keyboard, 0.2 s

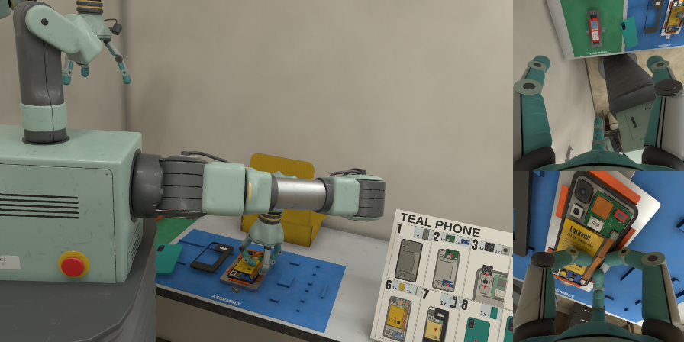R 56 647 1038, -10 100 0, 92 9 -37, 21, tips 0 -19 133, 16 9 133, -16 9 133. L -398 171 1110, 0 100 0, 100 0 7, 142, tips 0 82 147, 71 -41 147, -71 -41 147. Base. Camera 666, 2 33 94, 100 -7 0

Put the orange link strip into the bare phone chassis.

R> r4 w1
